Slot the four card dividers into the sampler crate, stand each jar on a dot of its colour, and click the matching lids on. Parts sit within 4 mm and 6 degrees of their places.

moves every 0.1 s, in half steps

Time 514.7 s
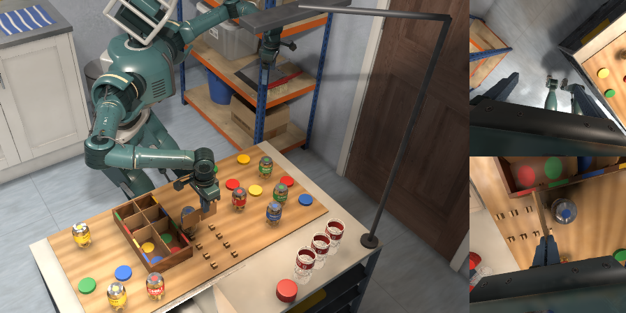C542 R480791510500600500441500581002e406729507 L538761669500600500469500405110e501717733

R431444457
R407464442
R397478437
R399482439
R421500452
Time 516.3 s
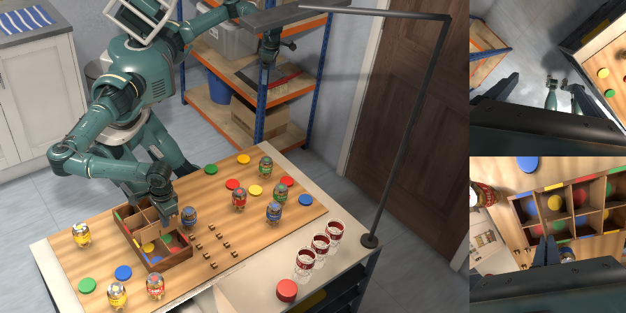C542 R451791492500600500441500581002e378739510 L538761669500600500469500405110e501717733

R497526499
R500528500
R500528500
R502530499
R500532500
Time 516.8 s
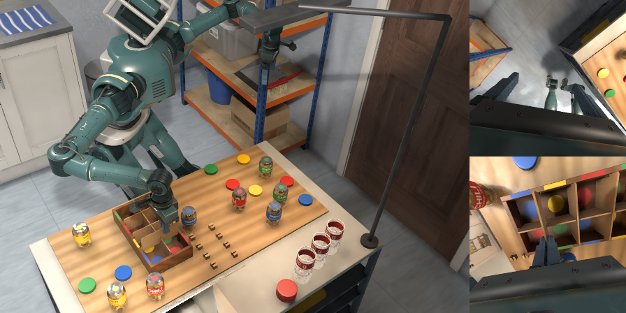C542 R450798492500600500441500581002e377739510 L538761669500600500469500405110e501717733

R500534500
R500532500
R502530499
R500530500
R500526500
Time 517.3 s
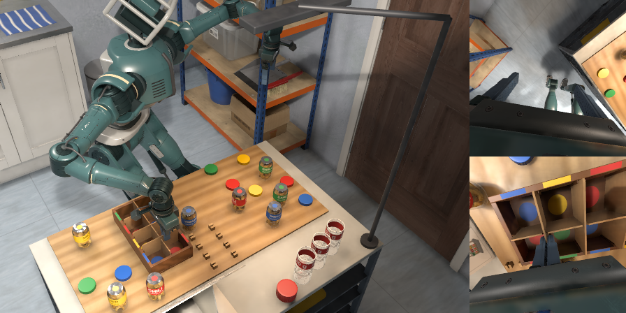C542 R450807492500600500441500581002e378739510 L538761669500600500469500405110e501717733

R500518500
R500508500
hold
hold
R500506500500500500518
hold
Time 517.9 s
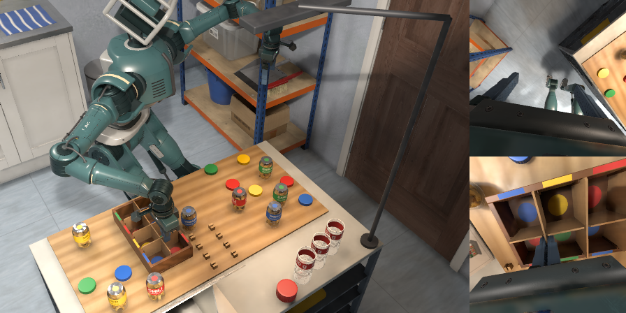C542 R450808492500600500441500581007e379739510 L538761669500600500469500405110e501717733

R502504499
hold
R500492500
R498476501
R499456492500496500500
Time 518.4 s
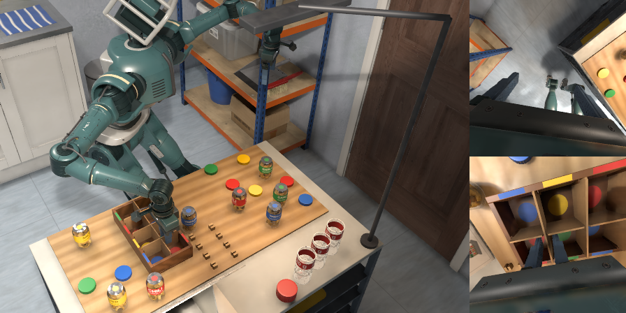C542 R450807492500600500441500581020e378739510 L538761669500600500469500405110e501717733

R498440475500488500500
R496440446500472500540
R494454417500456500540
R494466396500446500540
R492470390498442501538
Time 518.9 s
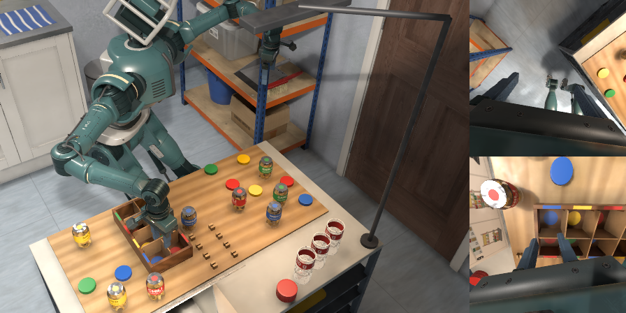C542 R449794476500600501421500561043e382737509 L538761669500600500469500405110e501717733

R493470392498444501500e554474489 Le500502500
R494474400498448501500e562470490
R495480410497452499500e565472491
R495496432498462501500
R496510455498476501500
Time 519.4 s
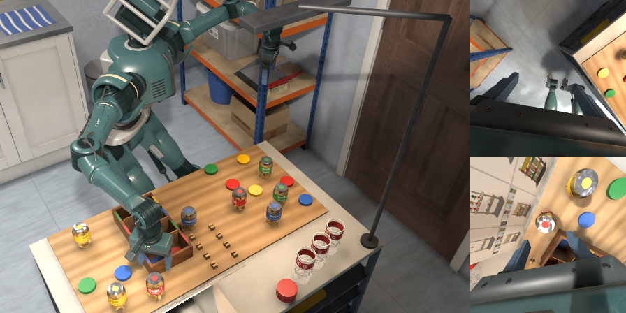C542 R448788451500600501402500521072e397731507 L538761669500600500469500405110e501717733

R499518479
R500516494
R499508498
hold
hold
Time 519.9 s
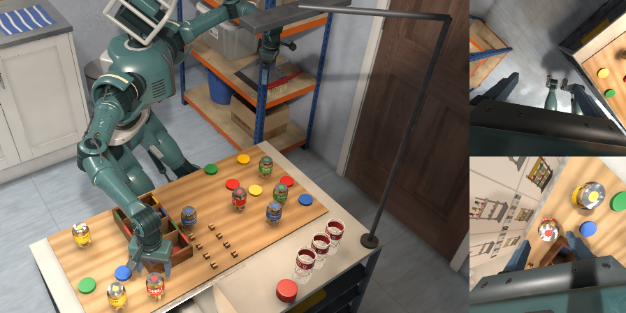C542 R448791448500600500401500516072e400732507 L538761669500600500469500405110e501717733

R498520501
R497538499
R497552497
R499552498
R500542500
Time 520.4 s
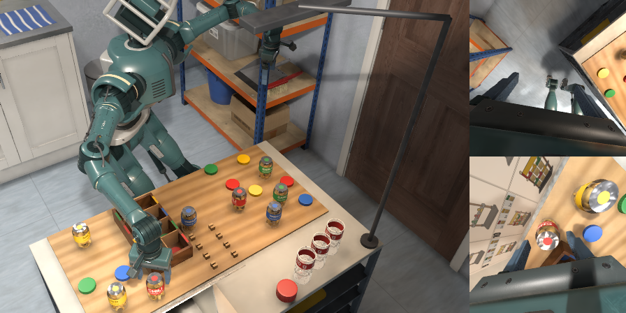C542 R447800448500600500401500516072e401734507 L538761669500600500469500405110e501717733

R500528500500500500477
hold
R500504500
hold
hold
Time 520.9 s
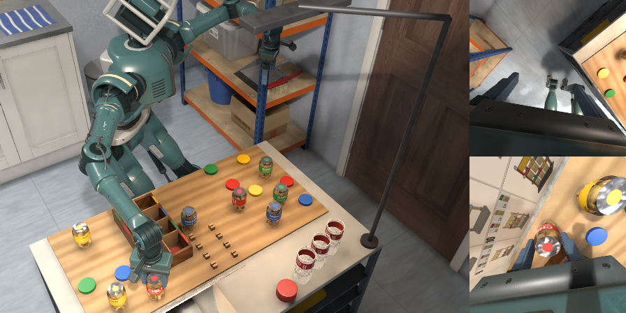C542 R447804448500600500401500516051e402735507 L538761669500600500469500405110e501717733

hold
R500498500
R500482500
R500462500
R500434500
R500414506
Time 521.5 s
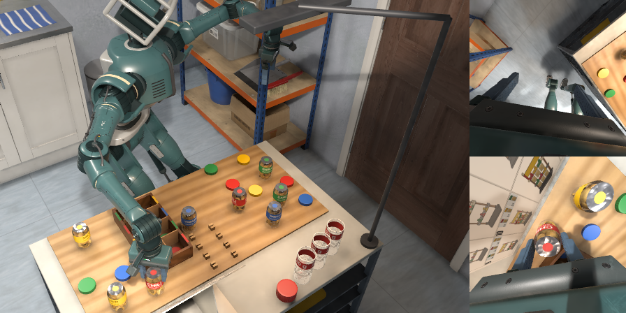C542 R447794448500600500401500516051e401733507 L538761669500600500469500405110e501717733

R507414531
R517432560
R526456589
R530476608
R533486614
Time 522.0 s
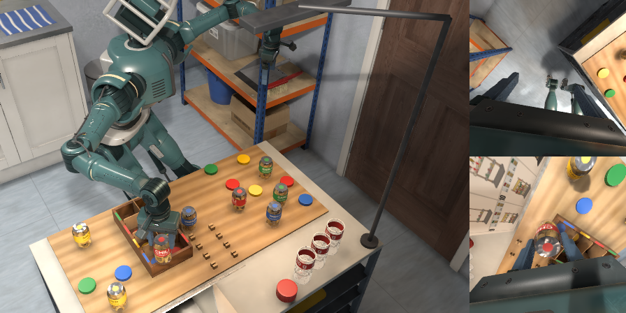C542 R453781468500600499401500516051e390733508 L538761669500600500469500405110e501717733

R531488610
R528494594
R521504571
R513514542
R504520518
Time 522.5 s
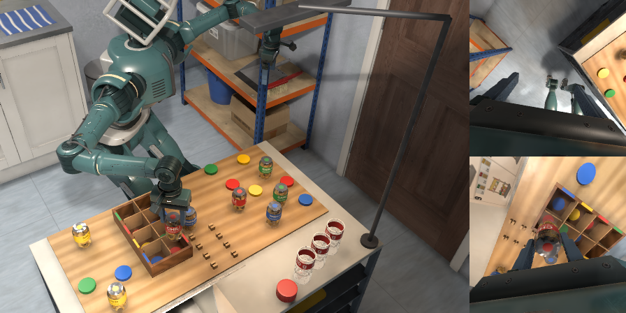C542 R458781487500600500401500516051e386734508 L538761669500600500469500405110e501717732

R501516504
R501510502
hold
R500502500
hold
hold
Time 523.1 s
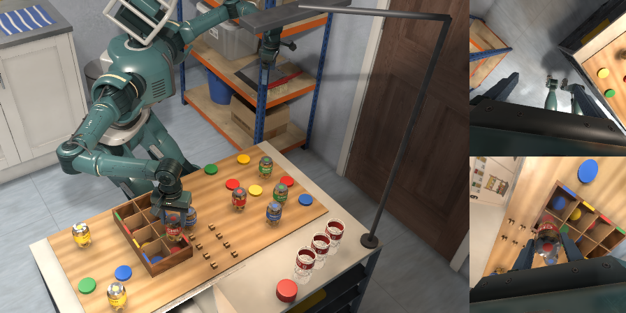C542 R458783487500600500401500516051e386735508 L538761669500600500469500405110e501717733

R499518498
R499540498
R499562498
R500570500
R500562500
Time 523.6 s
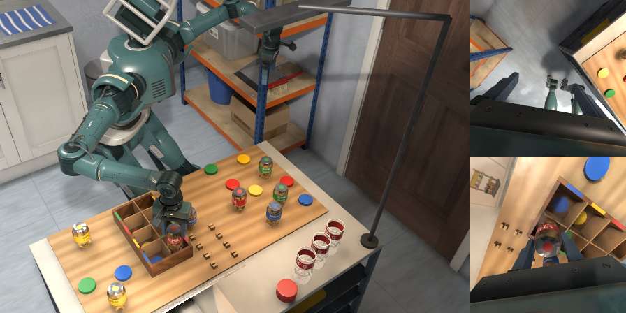C542 R458796487500600500401500516051e386736508 L538761669500600500469500405110e501717733

R500546500
R502530499
R500520500
R500510500
hold
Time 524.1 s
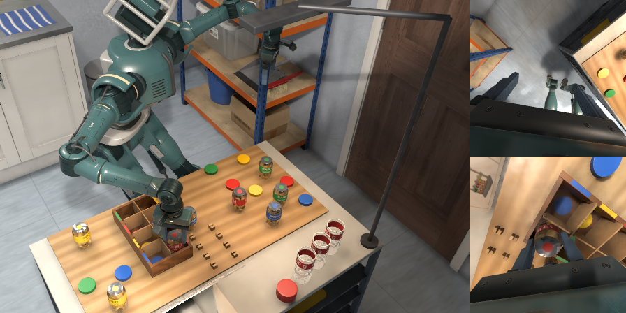C542 R458802487500600500401500516051e386737508 L538761669500600500469500405110e501717733

hold
R500502500500500500511
hold
hold
hold
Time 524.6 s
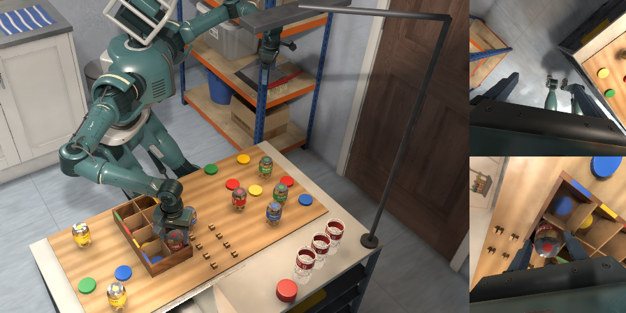C542 R458803487500600500401500516062e386737508 L538761669500600500469500405110e501717733

R500488500
R500470500
R504452516500500500510
R514440544
R525444574
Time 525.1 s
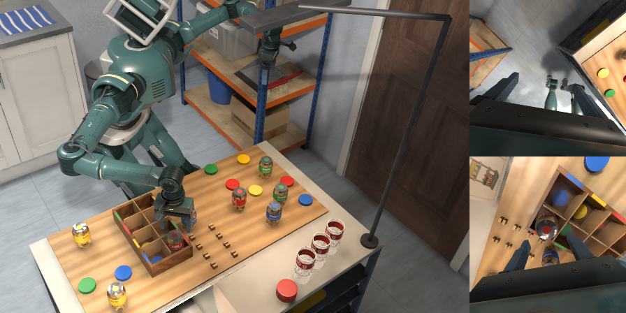C542 R460792493500600500401500516072e386736508 L538761669500600500469500405110e501717733

R533460597
R533478603
R528492590
R519506559500500500500
R510518528
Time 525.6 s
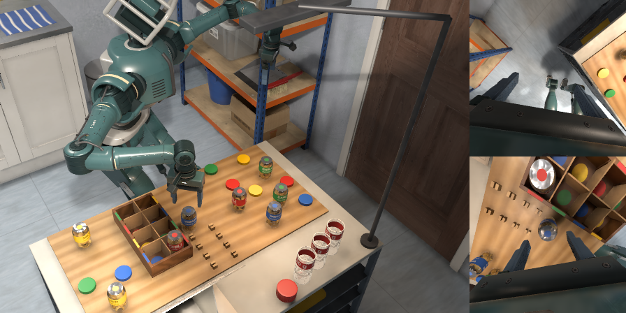C542 R467789514500600499401500516072e391734507 L538761669500600500469500405110e501717733

R503522508
hold
hold
hold
R501518502
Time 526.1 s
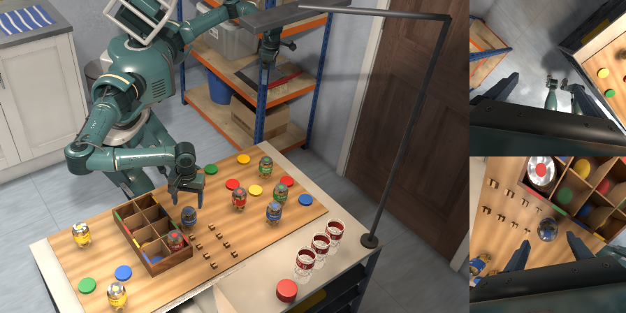C542 R467791514500600500401500516072e392734507 L538761669500600500468500405110e501717733

R501538502
R501552502
R503550501
R503542501
R500528500500500500477
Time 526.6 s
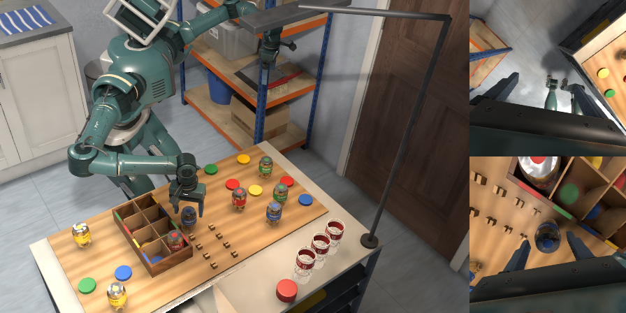C542 R467803515500600500401500516072e393736507 L538761669500600500469500405110e501717733

R500514500
hold
hold
hold
hold
R500496500
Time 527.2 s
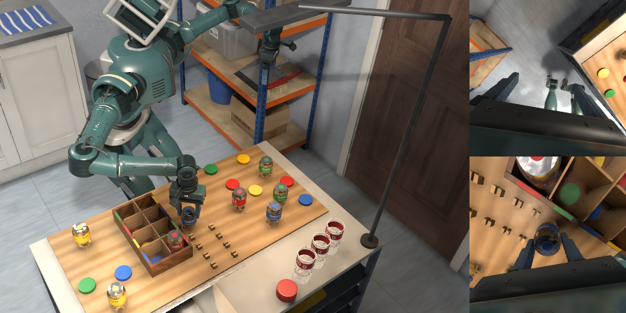C542 R467804515500600500401500516050e393736507 L538761669500600500469500405110e501717733

R500482500
R498462501e494490502
R494434500e491488503
R485412499e480490503
R453412500
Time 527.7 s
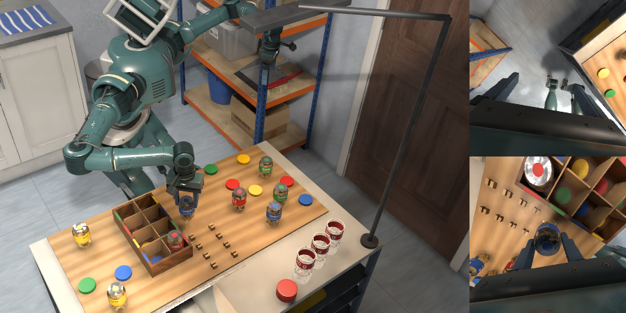C542 R465789515500600500401500516050e390734507 L538761669500600500469500405110e501718733

R421428499
R401448497
R399466498
R415490499
R438508499e446534526
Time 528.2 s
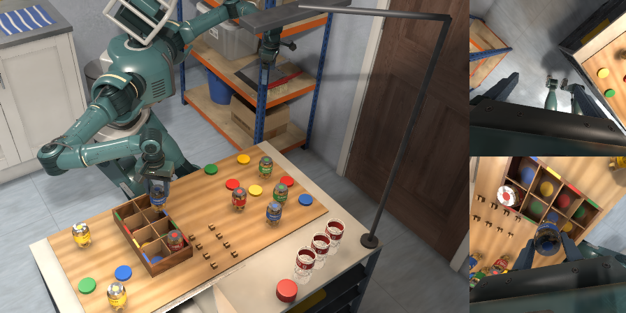C542 R442779514501600500401501516050e370742513 L538761669500600500469500405110e501717733

R466520500e470528517
R487522500e490512508
R497516499
R500510500
hold
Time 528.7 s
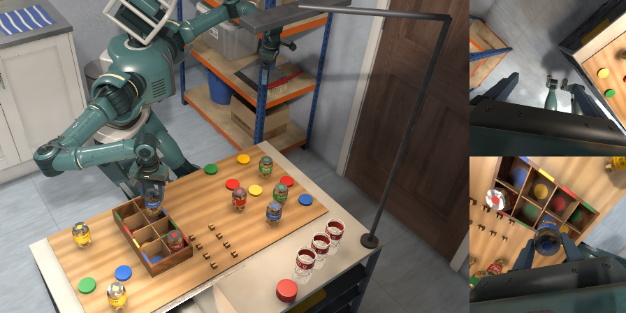C542 R439783514500600500401500516050e365745516 L538761669500600500468500405110e501717733

hold
hold
R501518502
R499540504
R499562504
R501572502
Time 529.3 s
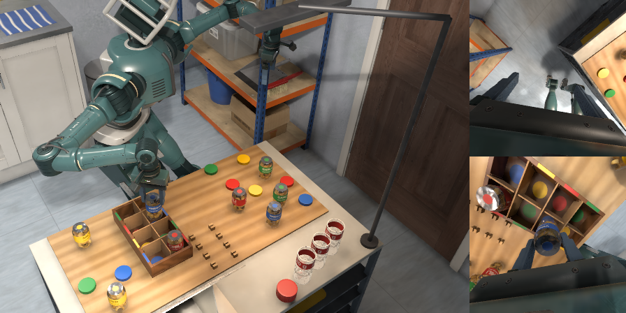C542 R439790515500600500401500516050e364745516 L538761669500600500469500405110e501717733

R500564500
R500546500
R500532500
R502522499
hold
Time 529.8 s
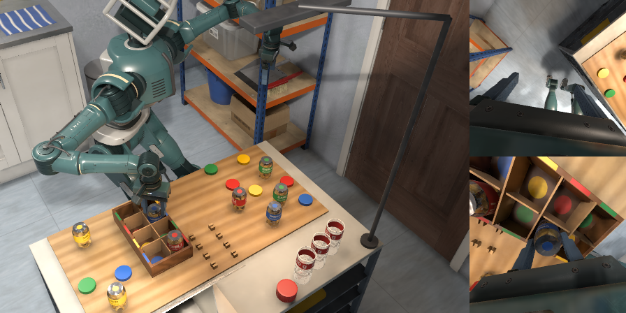C542 R439802515500600500401500516051e363744517 L538761669500600500469500405110e501717733

R500504500
hold
hold
R500504500500500500511
hold
hold
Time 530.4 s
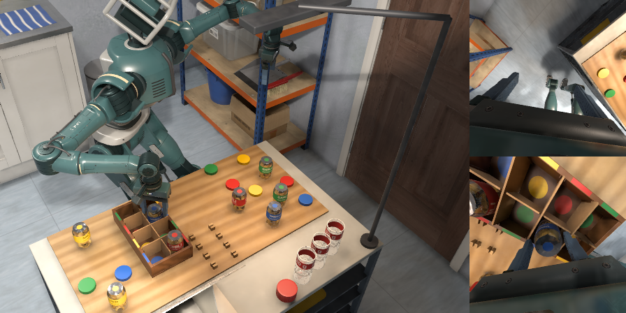C542 R439803515500600500401500516061e364744516 L538761669500600500469500405110e501717733

hold
R500492500
R500476500
R512458504500500500510e512502493
R531444510e534494481
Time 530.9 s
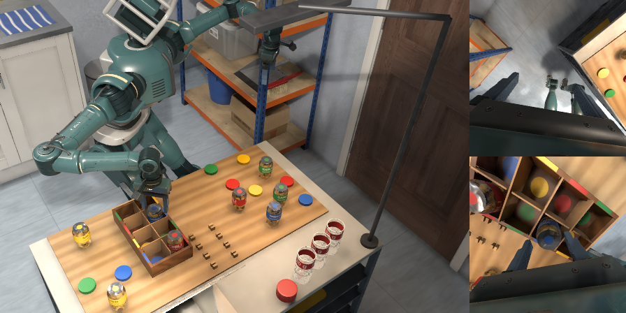C542 R440797516500600500401500516068e364745516 L538761669500600500469500405110e501717733

R562448518
R593468528
R610484535
R617490536
R615490535
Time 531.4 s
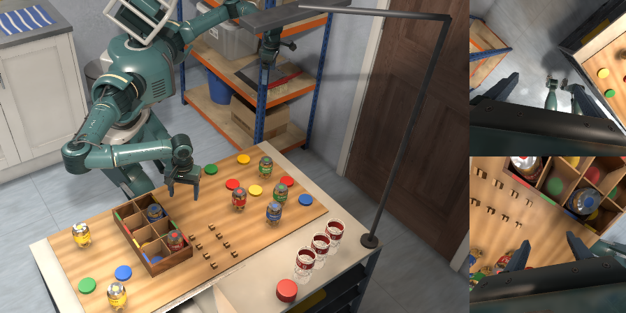C542 R466790523499600500401499516071e389734507 L538761669500600500469500405110e501717733

R617490534
R615490535e620462508
R615490535e617466517
R612490534e611474526
R608492533501498497500e605486532
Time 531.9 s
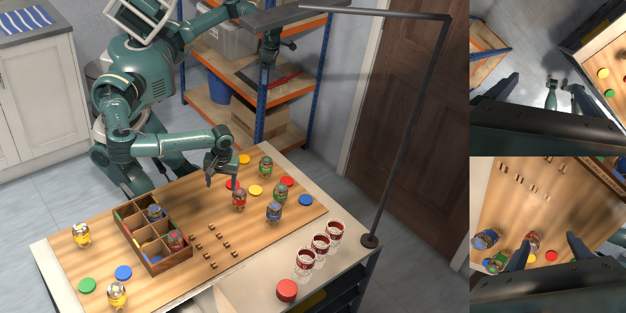C542 R496787533499600500401499516071e422725510 L538761669500600500469500405110e501717733

R595496527e589490534
R574506522
R548514515
R522522507
R506518500
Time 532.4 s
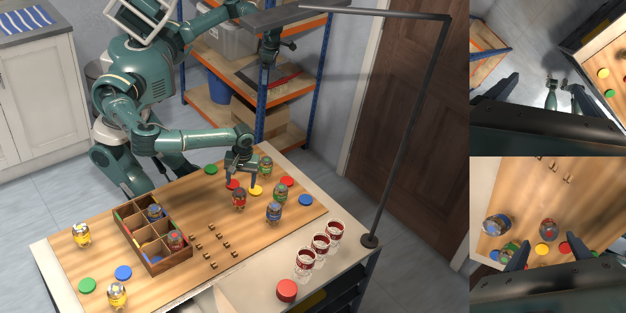C542 R510790537500600500401500516071e438725517 L538761669500600500469500405110e501717733

hold
R500502500
hold
hold
R499518503
R496538508
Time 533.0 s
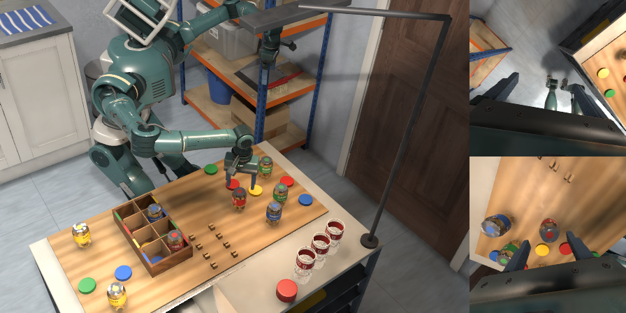C542 R510792537500600500401500516071e438726517 L538761669500600500469500405110e501717732

R496552508
R499552504
R501542502
R500528500500500500477
R500514500
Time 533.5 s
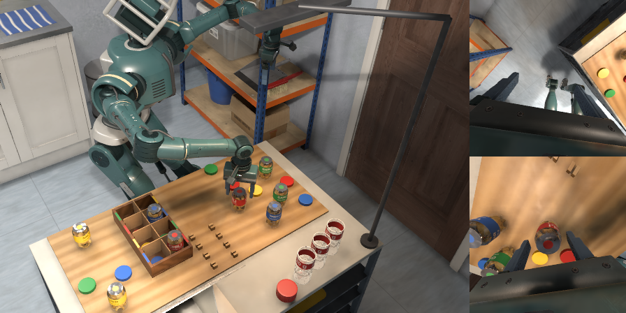C542 R509803538500600500401500516068e439730517 L538761669500600500469500405110e501717733

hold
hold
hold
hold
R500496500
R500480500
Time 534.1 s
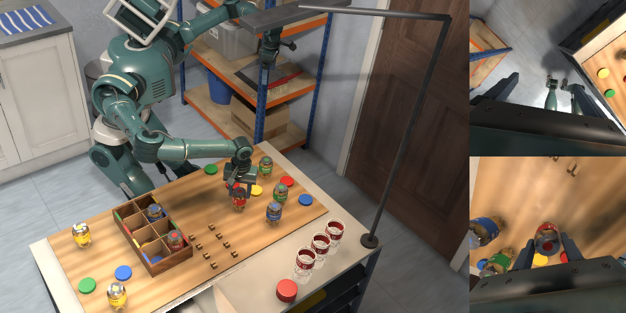C542 R509804538500600500401500516051e439731517 L538761669500600500469500405110e501717733

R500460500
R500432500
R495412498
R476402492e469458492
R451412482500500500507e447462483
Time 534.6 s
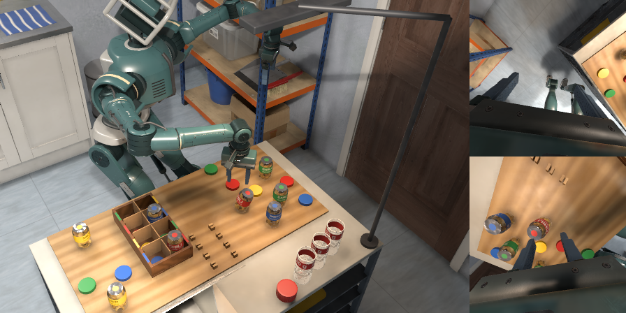C542 R506783537501600500401501516049e435723516 L538761669500600500469500405110e501717733

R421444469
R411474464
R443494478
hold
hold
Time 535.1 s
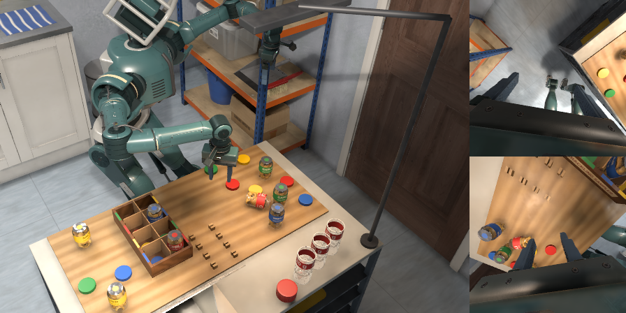C542 R493778532501600500401501516049e420722510 L538761669500600500469500405110e501718733

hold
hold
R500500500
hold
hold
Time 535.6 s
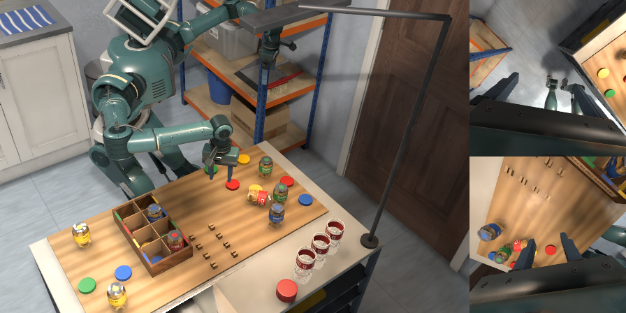C542 R493778532500600500401500516049e420722511 L538761669500600500469500405110e501718733

R513500508500490500536
R527500516500476500500
R546500528500460500500
R560500536500446500500
R568500541498438501500
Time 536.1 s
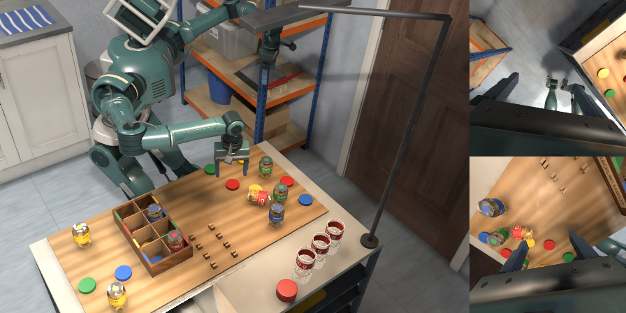C542 R503778538500600500401500483085e430721514 L538761669500600500469500405110e501718732

R568500541498438501500
R564500536499444498500
R553500530499454498500
R538500522500466500500
R523500515500478500500
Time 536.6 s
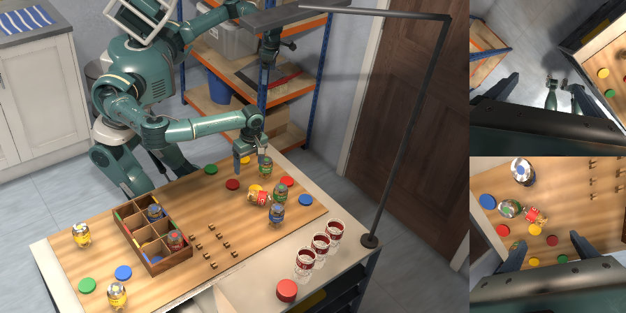C542 R517778547500600500417500444085e445722522 L538761669500600500468500405110e501718732

hold
R503500501
hold
hold
R504486505500504500500
R510476516500512500487e511482513
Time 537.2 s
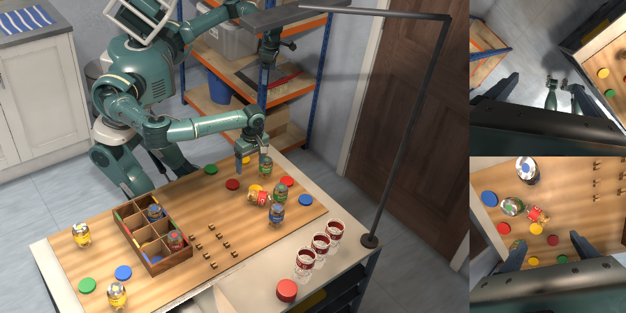C542 R518777547500600500418500443085e446721523 L538761669500600500469500405110e501718733

R522490543500528500500e527482527
R535514566500544500500
R544530582500556500500
R548534585500560500500
R546534587502560499500
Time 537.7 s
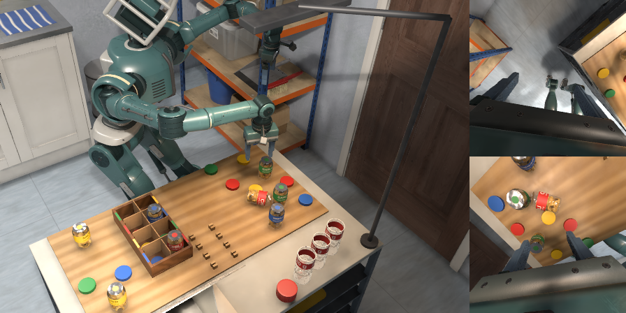C542 R527780564500600499402500479072e458720535 L538761669500600500469500405110e501718732

R544532580502556499500
R536534566500546500500
R526536548500534500500
R514534527499518498500
R505526509501506497500
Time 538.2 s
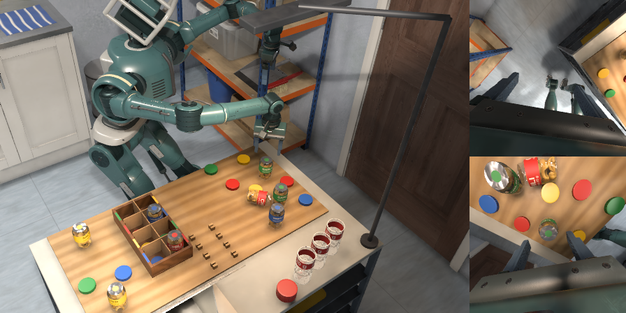C542 R535789580500600499401500516072e468725547 L538761669500600500469500405110e501718732

R501514502
hold
hold
R501518502
R500536506
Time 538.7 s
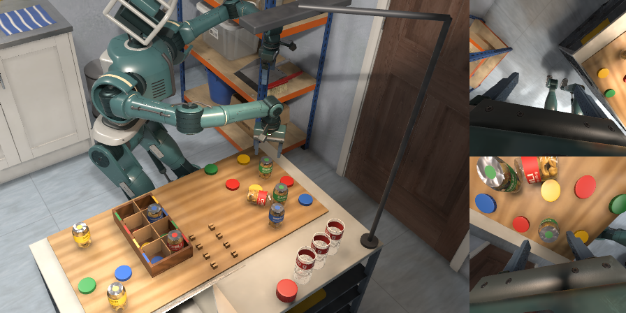C542 R535793580500600500401500516072e468726547 L538761669500600500469500405110e501718732

R498552507
R499552503
R500542500
R500528500500500500477
hold
